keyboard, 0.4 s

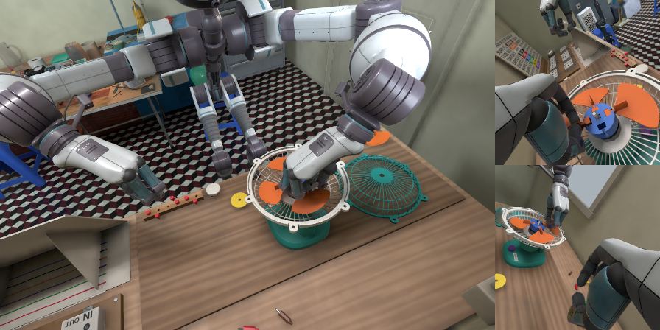R -260 394 295, 16 98 -7, 89 -17 -42, 4, tips 25 41 133, 27 76 135, 9 54 93. L 68 460 324, -4 100 -5, 93 6 37, 0, tips 24 -47 132, 28 -67 135, 9 -55 79. Base. Camera 1454, -10 73 67, 99 13 0

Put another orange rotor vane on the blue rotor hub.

L> a1 f1
